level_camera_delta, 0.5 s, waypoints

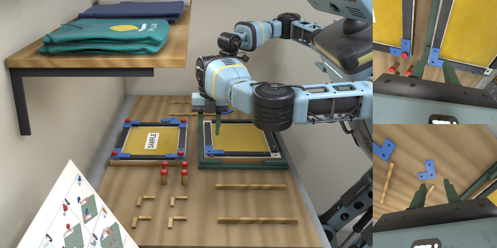R 164 549 1628, -1 100 0, 69 0 -72, 42. L 69 537 1214, 0 100 1, 100 0 -2, 40. Base. Camera 655, 0 39 92, 100 1 0

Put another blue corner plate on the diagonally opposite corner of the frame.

R512531525501508499500 L500500500 B500500500
